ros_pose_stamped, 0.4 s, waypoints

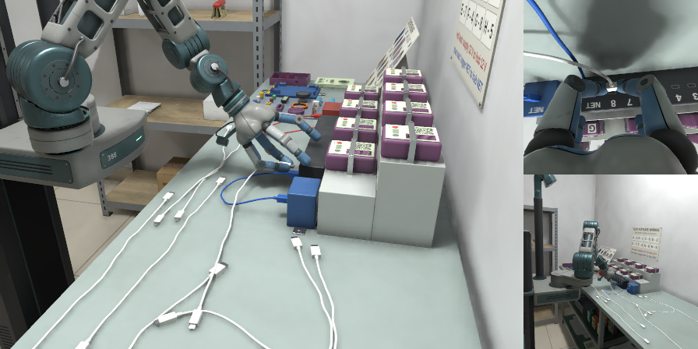R 537 125 855, 69 5 -72, 52 66 54, 82, tips 0 -18 155, 23 0 158, 0 83 158, -87 0 158. Base. Camera 743 -795 1276, -26 86 -44, 96 28 -1
pose: {position: {x: 0.5374, y: 0.1249, z: 0.8553}, orientation: {x: 0.375, y: 0.848, z: 0.173, w: 0.332}}
gripper: {position: 0.0825}
thumb: {thumb_x: 0.0000, thumb_y: -0.0184, thumb_z: 0.1549}
index: {index_x: 0.0231, index_y: 0.0000, index_z: 0.1580}
middle: {middle_x: 0.0000, middle_y: 0.0830, middle_z: 0.1578}
ring: {ring_x: -0.0871, ring_y: 0.0000, ring_z: 0.1576}
base: {forward: 0.0000, left: 0.0000, turn_left: 0.000}

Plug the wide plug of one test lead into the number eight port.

pose: {position: {x: 0.5224, y: 0.1238, z: 0.8553}, orientation: {x: 0.375, y: 0.848, z: 0.173, w: 0.332}}
gripper: {position: 0.0677}
thumb: {thumb_x: 0.0000, thumb_y: -0.0137, thumb_z: 0.1526}
index: {index_x: 0.0119, index_y: 0.0000, index_z: 0.1537}
middle: {middle_x: 0.0000, middle_y: 0.0826, middle_z: 0.1580}
ring: {ring_x: -0.0874, ring_y: 0.0000, ring_z: 0.1575}
